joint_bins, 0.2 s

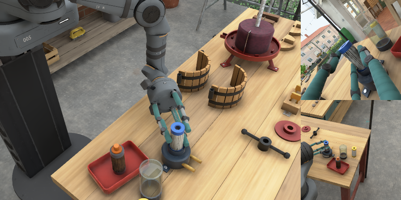R joints -7 -49 102 80 -120 109 -33, 616 79 858, 77 -63 0, -63 -77 -1, 51. Torso joints 806. Base. Camera 863 -373 1465, -45 58 -68, 79 61 0

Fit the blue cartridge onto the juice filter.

128 128 128 128 128 128 128 127 128 128 128 128
